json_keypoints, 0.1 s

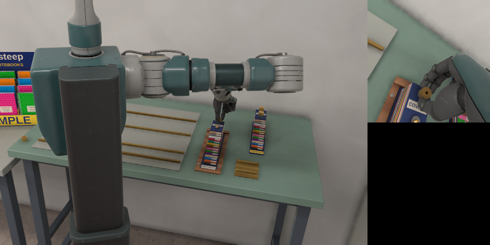R 371 -487 79, 0 0 -100, 83 -56 0, 14, tips 15 32 124, 24 62 125, 6 60 125, -10 41 65, -21 39 58. Base. Camera -854 7 768, 84 -24 -48, -25 -97 4
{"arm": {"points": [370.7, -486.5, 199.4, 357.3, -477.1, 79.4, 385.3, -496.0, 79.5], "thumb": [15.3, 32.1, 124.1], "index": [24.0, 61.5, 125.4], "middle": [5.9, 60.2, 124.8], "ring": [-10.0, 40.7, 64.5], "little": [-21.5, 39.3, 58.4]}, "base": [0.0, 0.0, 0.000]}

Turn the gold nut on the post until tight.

{"arm": {"points": [371.9, -485.7, 199.8, 363.0, -479.9, 79.9, 379.7, -491.6, 79.8], "thumb": [16.2, 43.7, 120.8], "index": [22.7, 54.7, 123.2], "middle": [5.6, 55.5, 122.8], "ring": [-10.0, 40.7, 61.5], "little": [-20.5, 40.3, 55.4]}, "base": [0.0, -0.1, 0.000]}
